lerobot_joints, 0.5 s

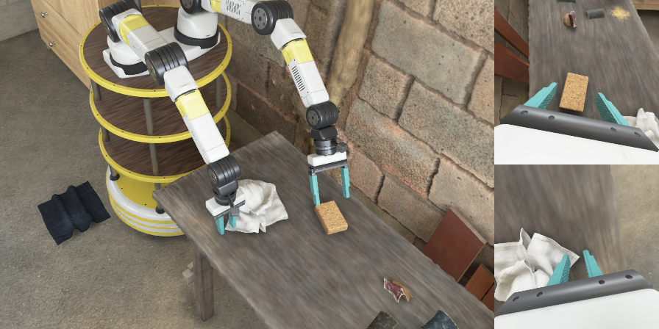R joints 4 73 -3 52 -5 55 -2, 777 -192 15, 0 4 -100, -1 -100 -4, 32. L joints 2 69 4 55 -4 24 -17, 911 110 92, 52 -15 -84, -28 -96 0, 90. Camera 1624 -769 1379, -55 42 -73, 58 82 3
{"right_j1.pos": 3.8, "right_j2.pos": 72.7, "right_j3.pos": -3.1, "right_j4.pos": 51.6, "right_j5.pos": -4.6, "right_j6.pos": 54.9, "right_j7.pos": -1.7, "right_grip.pos": 29, "left_j1.pos": 2.2, "left_j2.pos": 69.2, "left_j3.pos": 4.2, "left_j4.pos": 54.8, "left_j5.pos": -4.5, "left_j6.pos": 24.4, "left_j7.pos": -17.5, "left_grip.pos": 82}

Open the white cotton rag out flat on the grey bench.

{"right_j1.pos": 3.8, "right_j2.pos": 73.3, "right_j3.pos": -3.1, "right_j4.pos": 51.4, "right_j5.pos": -4.7, "right_j6.pos": 54.6, "right_j7.pos": -1.7, "right_grip.pos": 29, "left_j1.pos": 2.2, "left_j2.pos": 69.2, "left_j3.pos": 4.2, "left_j4.pos": 54.7, "left_j5.pos": -4.5, "left_j6.pos": 24.5, "left_j7.pos": -17.5, "left_grip.pos": 82}
